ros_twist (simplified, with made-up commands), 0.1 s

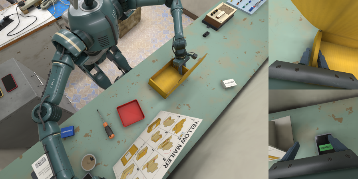R 542 -671 856, 47 -8 -88, -17 -99 -1, 98. L 581 164 824, 45 -12 -88, -24 -97 1, 26. Base. Camera 559 -403 1576, -23 33 -92, 84 54 -2

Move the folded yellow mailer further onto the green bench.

right_twist: {linear: {x: -0.121, y: -0.057, z: -0.046}, angular: {x: 0.00, y: 0.00, z: 0.00}}
right_gripper: {position: 0.096}
left_twist: {linear: {x: -0.023, y: 0.006, z: 0.206}, angular: {x: -0.01, y: -0.04, z: 0.11}}
left_gripper: {position: 0.026}
cmd_vel: {linear: {x: 0.000, y: 0.000}, angular: {z: 0.00}}
